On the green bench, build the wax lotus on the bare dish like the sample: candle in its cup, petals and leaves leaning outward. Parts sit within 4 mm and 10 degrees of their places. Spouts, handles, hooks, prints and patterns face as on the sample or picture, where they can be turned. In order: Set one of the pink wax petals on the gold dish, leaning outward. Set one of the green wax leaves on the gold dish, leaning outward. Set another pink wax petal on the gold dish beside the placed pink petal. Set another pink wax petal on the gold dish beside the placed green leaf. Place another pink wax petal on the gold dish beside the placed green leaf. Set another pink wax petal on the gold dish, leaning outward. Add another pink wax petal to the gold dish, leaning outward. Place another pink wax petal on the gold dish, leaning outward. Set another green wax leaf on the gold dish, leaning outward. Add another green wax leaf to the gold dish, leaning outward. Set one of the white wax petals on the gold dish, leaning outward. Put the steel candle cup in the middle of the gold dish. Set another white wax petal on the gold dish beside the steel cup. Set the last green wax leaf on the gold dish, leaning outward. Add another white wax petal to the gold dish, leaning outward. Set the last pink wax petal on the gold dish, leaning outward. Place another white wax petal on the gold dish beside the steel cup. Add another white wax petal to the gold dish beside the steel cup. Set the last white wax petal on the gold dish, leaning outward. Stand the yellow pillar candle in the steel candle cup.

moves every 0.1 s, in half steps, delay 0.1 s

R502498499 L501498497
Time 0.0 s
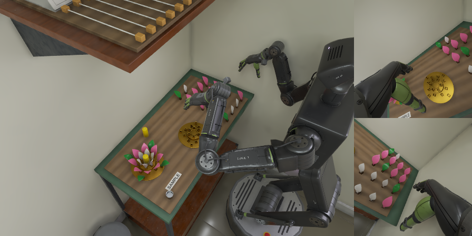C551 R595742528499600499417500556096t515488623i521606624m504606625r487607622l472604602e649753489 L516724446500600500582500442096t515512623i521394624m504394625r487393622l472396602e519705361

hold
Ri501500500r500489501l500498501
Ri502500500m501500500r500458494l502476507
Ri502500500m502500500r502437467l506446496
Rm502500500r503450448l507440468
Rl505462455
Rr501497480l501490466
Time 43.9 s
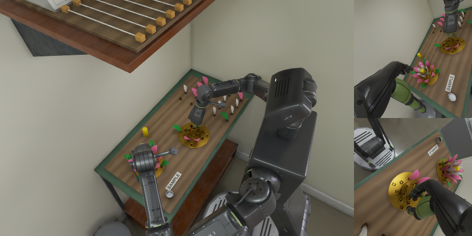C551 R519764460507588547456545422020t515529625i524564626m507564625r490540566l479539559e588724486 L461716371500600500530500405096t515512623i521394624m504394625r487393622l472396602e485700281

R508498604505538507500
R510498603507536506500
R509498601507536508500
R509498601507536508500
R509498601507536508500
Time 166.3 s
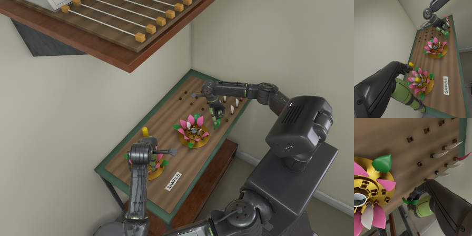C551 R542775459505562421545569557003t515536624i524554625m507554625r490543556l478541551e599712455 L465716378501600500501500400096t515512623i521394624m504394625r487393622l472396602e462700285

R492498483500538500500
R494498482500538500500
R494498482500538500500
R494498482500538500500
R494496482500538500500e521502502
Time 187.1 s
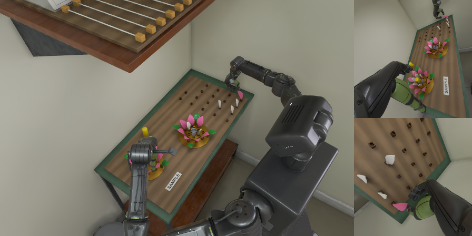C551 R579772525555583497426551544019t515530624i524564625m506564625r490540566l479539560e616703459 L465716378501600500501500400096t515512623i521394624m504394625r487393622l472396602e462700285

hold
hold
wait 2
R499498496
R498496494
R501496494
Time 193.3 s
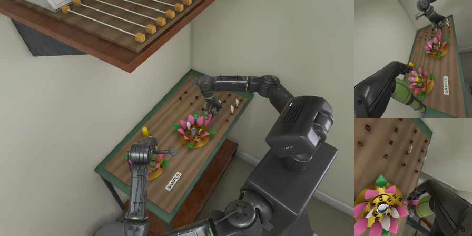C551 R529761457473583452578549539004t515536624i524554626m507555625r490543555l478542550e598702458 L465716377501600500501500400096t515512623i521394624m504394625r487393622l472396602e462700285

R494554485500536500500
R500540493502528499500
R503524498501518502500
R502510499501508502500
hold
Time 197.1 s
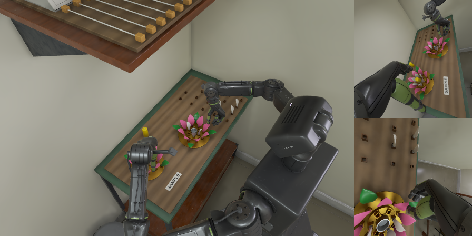C551 R536770457463584461587546517018t515530624i524563625m507564625r490541563l479540556e604707458 L465716378501600500501500400096t515512623i521394624m504394625r487393622l472396602e462700285

R507492510503476498500
R510496513506468498500t500499500i500501500m500501500r500500502l500500502
R515496516506464498500
R520496520506464498500
R520498523506464498500e508484504
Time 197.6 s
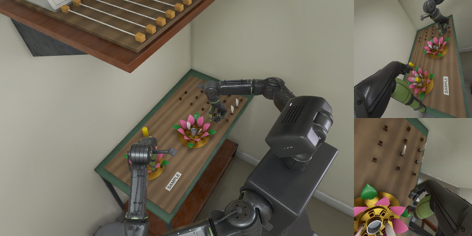C551 R539769461475586456579544542020t515529624i524564625m507564625r490541566l478539559e604705458 L465716378501600500501500400096t515512623i521394624m504394625r487393622l472396602e462700285

R518498521507462500500
R518496521506462501500
R520498520506464501500
R520498520506464501500
R518498521507464502500
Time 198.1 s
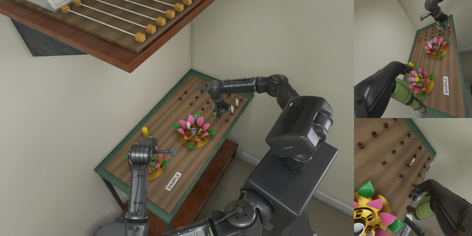C551 R544769467491589455559541569020t515529624i524564625m507565625r490541566l478540559e608702459 L465716378501600500501500400096t515512623i521394624m504394625r487393622l472396602e462700285

R518498521507464502500
R517498520507464502500
R520498520507464502500
R520496520507462502500
R520496520505462504500
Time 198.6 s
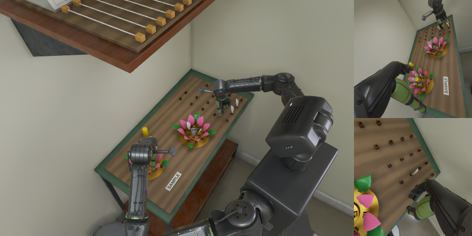C551 R549769473503591459533538586020t515529624i524564625m507565625r490541566l478540559e615700460 L465716378501600500501500400096t515512623i521394624m504394625r487393622l472396602e462700285

R520498520505464504500
R520498520505464504500
R519498518504464505500e532488499
R520498520504464505500e533486497
R520496520505464506500
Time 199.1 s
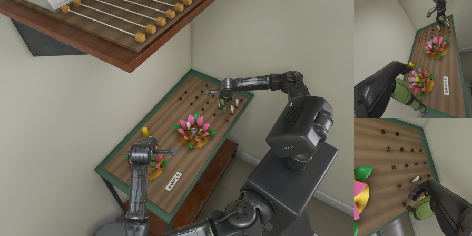C551 R555769479513593466495534594020t515529624i524564625m507565625r490541566l478540559e624698460 L465716378501600500501500400096t515512623i521394624m504394625r487393622l472396602e462700285

R522498519505462506500
R522500519504462505500
R520498520502464506500
R520496520502464506500
R520496520502464506500
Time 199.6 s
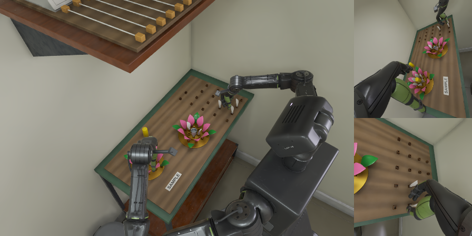C551 R560769486518595475461530587020t515529624i524564625m507565625r490541566l478540559e634696458 L466716378501600500501500400096t515512623i521394624m504394625r487393622l472396602e462700285

R520498517502464506500
R520498517502462506500
R518498517500464507500
R515504514500464507500
R510510507499466506500
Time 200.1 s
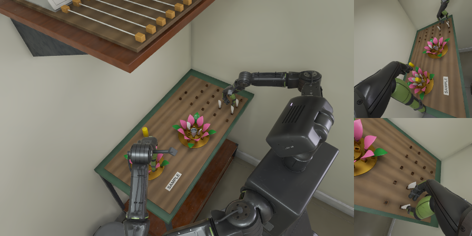C551 R565769491518597483431525568020t515529624i524564626m507565625r490541566l478540559e641695456 L466716378501600500501500400096t515512623i521394624m504394625r487393622l472396602e462700285

R507510502501472504500
R503508500501482504500
R502504499501492502500
hold
R500498497500500500500
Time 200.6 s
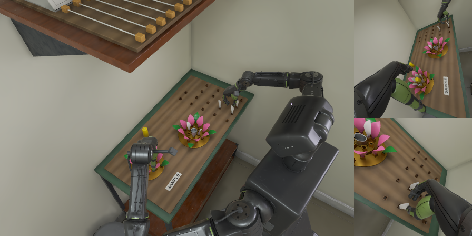C551 R566772493518598487419522555020t515529624i524564625m507565625r490541566l478540559e643695455 L466716378501600500501500400096t515512623i521394624m504394625r487393622l472396602e462700285

hold
R500498497
R504510492
R510524487502500499500
R513528488
R510526490t500505500i500495500m500495500
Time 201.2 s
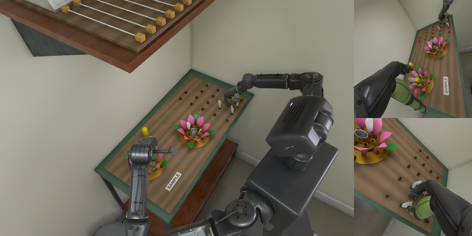C551 R568775491518597487419522555020t515529624i524564625m507565625r490541566l478540559e643696455 L466716378501600500501500400096t515512623i521394624m504394625r487393622l472396602e462700285

R507522492
R506516495t500505500i500494500m500495500
R505508496t500504500i500494500m500495500
Rt500504500i500494500m500495500
Rt500504500i500494500m500495500
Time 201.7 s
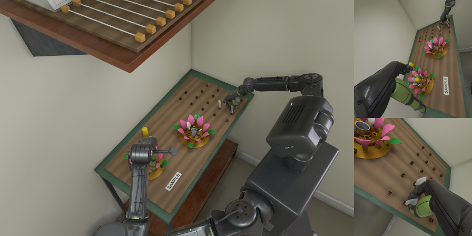C551 R569780490518597487419522555007t515535624i524556626m507557625r490541566l478540559e644698454 L466716378501600500501500400096t515512623i521394624m504394625r487393622l472396602e462700285

Rt500505500i499495500m500495500
Rt500503499i499497499m500499499
Rt501509497i498496498m499497498r500500499l501500499
Rt502514495i498494497m499495497r500500497l501500497
R499494498t502515495i498493497m499494497
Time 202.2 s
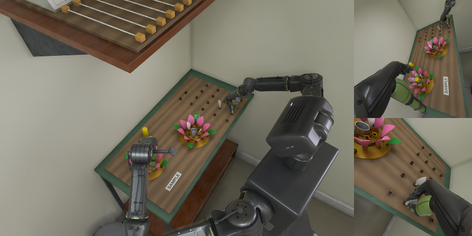C551 R569780490518597487419522555003t515537625i524553626m507555625r490541566l478539559e644697454 L466716378501600500501500400096t515512623i521394624m504394625r487393622l472396602e462700285

R499490498i498491497m500492497r500500497l501500497
R500486497r500500497
R500484497l500500498
R500480497r500500497l500500498
R500476497
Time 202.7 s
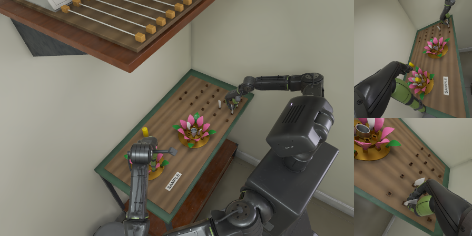C551 R569778490518598487419522555001t515538624i524553626m507554626r490540561l479540555e645697454 L466716378501600500501500400096t515512623i521394624m504394625r487393622l472396602e462700285

R494468495500506500500t501515495r500501497l500501498
R482460489500512500500e494486505
R463446481500522500500
R447434473500530500500r499501498l500501499
R429434463500534500500
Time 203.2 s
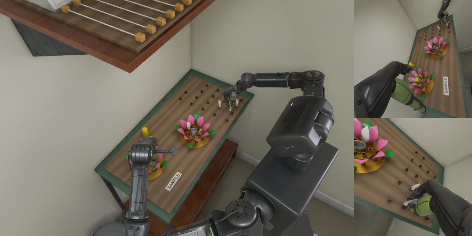C551 R563767487516597484427523564001t515538624i524553626m507554626r490541558l479541552e644694455 L466716378500600500501500400096t515512623i521394624m504394625r487393622l472396602e462700285

R417444457500536500500
R412466454500536500500
R413486455500536500500e409508519
R412496454500536500500e402508514
R413498455501536502500e398508507
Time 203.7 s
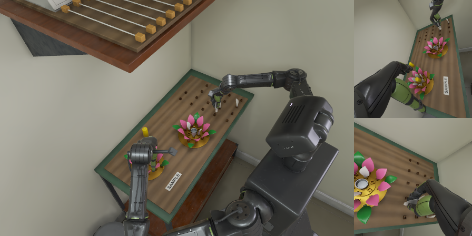C551 R540757475512597479452524585001t515538624i524553626m507554626r490542556l478541552e626695460 L465716378500600500501500400096t515512623i521394624m504394625r487393622l472396602e462700285

R413500455501536502500
R416502456500536500500
R423512458500536500500
R435526464501536502500
R454542475501534502500
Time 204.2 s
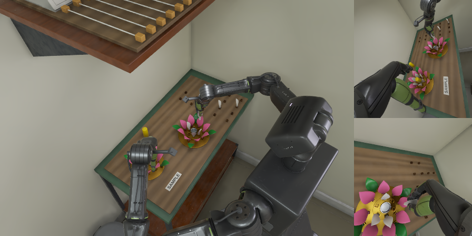C551 R517760464505597477484523596001t515538624i524553626m507554626r490542556l478541552e598698459 L465716377501600500501500400096t515512623i521394624m504394625r487393622l472396602e462700285

R472548483501532502500
R488540491500526500500
R500524497500518500500
R503510500
hold
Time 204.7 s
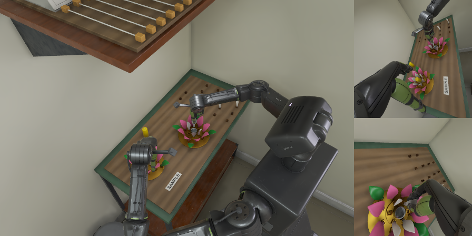C551 R511770461500597477508523597001t515538624i524553626m507554626r490542556l478541552e586705454 L465716377501600500501500400096t515512623i521394624m504394625r487393622l472396602e462700285

hold
hold
R504500502502504499500
R504502502503506498500
R503504500502504499500
R503504500
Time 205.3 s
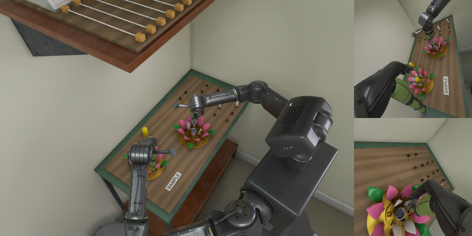C551 R511771461500598478510522597001t515538624i524553626m507554626r490542556l478541552e585706453 L465716377501600500501500400096t515512623i521394624m504394625r487393622l472396602e462700285

R503506500
R504508499
R504510499
R503510500e493498498
R502510499
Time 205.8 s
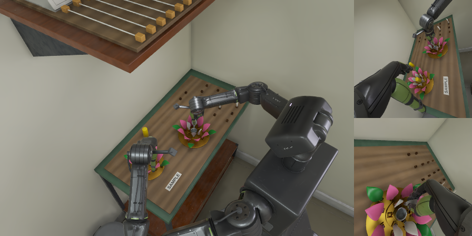C551 R511774461500598478511522597001t515538624i524553626m507554626r490542556l478541552e585707453 L465716377501600500501500400096t515512623i521394624m504394625r487393622l472396602e462700285

R502508499
R502506499
hold
Rt502515495i499493497m499492496r500501499l500500499
hold
Rt502512496i499494498m499493497
Rt500505498i499497499m499497498
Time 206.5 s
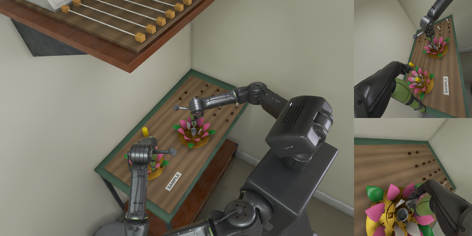C551 R511776461500598478511522597001t515538624i524553626m507554626r490542556l478542551e584707452 L465716377501600500501500400096t515512623i521394624m504394625r487393622l472396602e462700285

R503496500t500499500i499500500m500501500r500499501l500500501
R503494500t500497500i500503500m500503500
R503494500t500496500i500505500m501505500
R504492502t500492500i500512501m500509500r500500503l501498502
R502486503t500496500i499508500m500507500r500499503l501499502
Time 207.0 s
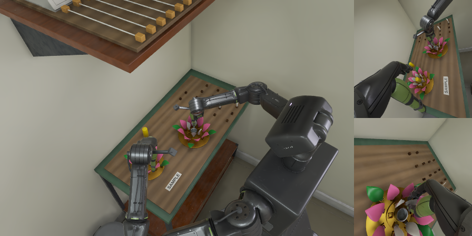C551 R511775461500598478511522597007t515534625i524556626m507557626r490542557l478541551e584707453 L465716377501600500501500400096t515512623i521394624m504394625r487393622l472396602e462700285

R502478506i499504499m499503500r500497504l501499506
R503472510r500499506l501499505
R504468512t500501500l500500503
R502468513i500499500l500500502
R507474512500496500500r500500502
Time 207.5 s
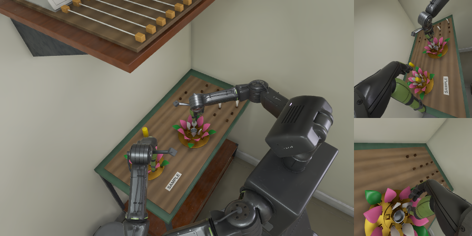C551 R511769463500598478511522597018t515530625i523563625m506563625r490540564l479539558e585704454 L465716377501600500501500400096t515512623i521394624m504394625r487393622l472396602e462700285

R512482513500488500500
R522490523500478500500r500500501l501500501
R535494533498470501500t500498500i500502500m500502500
R545498543498466501500
R553498553498464501500t500499500m500501500
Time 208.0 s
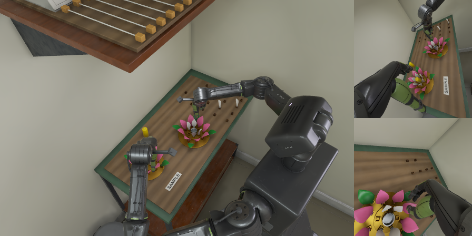C551 R516765469503597478495522597017t515530625i523563625m506563625r490540566l479539559e593701457 L465716377501600500501500400096t515512623i521394624m504394625r487393622l472396602e462700285

R555498556498464501500e568488514
R558498557500464500500e566484511
R558498557500464500500
R558498557498464501500
R558498557498464501500
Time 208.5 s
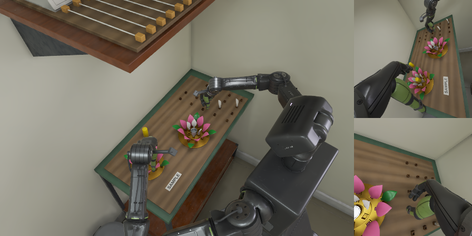C551 R530765485509597479462523590020t515529625i523564625m506564625r490540566l479540559e611698460 L465716378501600500501500400096t515512623i521394624m504394625r487393622l472396602e462700285

R557498555500464500500
R553500553500462500500
R548504547500462500500
R538514537500464500500
R526526525500466500500
